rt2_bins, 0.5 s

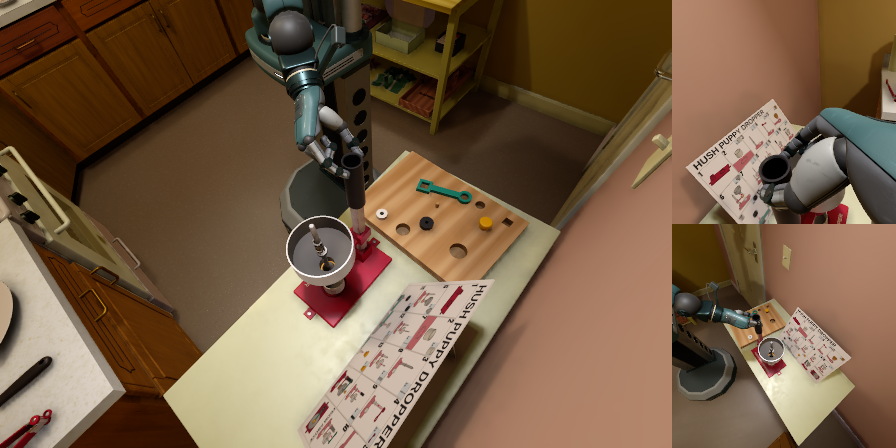R 291 565 362, -25 73 -64, 95 32 0, 19, tips 15 23 124, 15 68 125, 6 44 63. Base. Camera 518 873 788, -26 -46 -85, -76 64 -11

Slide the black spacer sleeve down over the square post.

0 128 128 65 128 128 128 247 128 128 128 128 128 128 128 128 128 128 128 128
